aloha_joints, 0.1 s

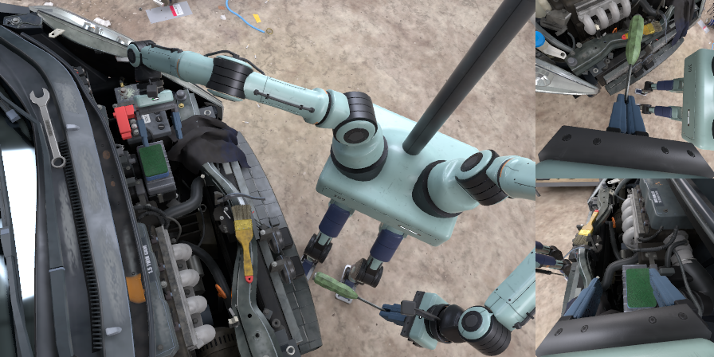R joints 60 46 -45 65 67 104 19, 159 -617 883, 56 51 -66, 75 -64 14, 82. L joints -11 16 -4 103 13 59 89, 360 71 1003, -8 -50 -86, -100 3 8, 5. Torso joints 321. Camera 687 -155 1982, -45 -13 -89, -43 90 9
[-0.192, 0.283, -0.062, 1.801, 0.226, 1.038, 1.557, 0.05, 1.040, 0.808, -0.783, 1.127, 1.164, 1.822, 0.335, 0.88, 0.321]

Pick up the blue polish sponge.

[-0.190, 0.284, -0.061, 1.798, 0.230, 1.041, 1.554, 0.00, 1.110, 0.925, -0.729, 0.941, 1.242, 1.823, 0.504, 0.88, 0.321]
